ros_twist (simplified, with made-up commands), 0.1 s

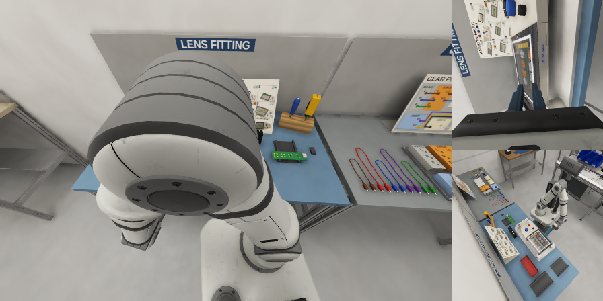R 305 293 135, 89 -17 -42, -41 9 -91, 16. Base. Head -8 51. Camera -1 139 641, 62 -9 -78, -14 -99 0

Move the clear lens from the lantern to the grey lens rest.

twist: {linear: {x: 0.009, y: -0.001, z: -0.056}, angular: {x: -0.16, y: -0.50, z: -0.01}}
gripper: {position: 0.012}
cmd_vel: {linear: {x: 0.000, y: 0.000}, angular: {z: 0.00}}
head: {pan: 0.00, tilt: 0.00}
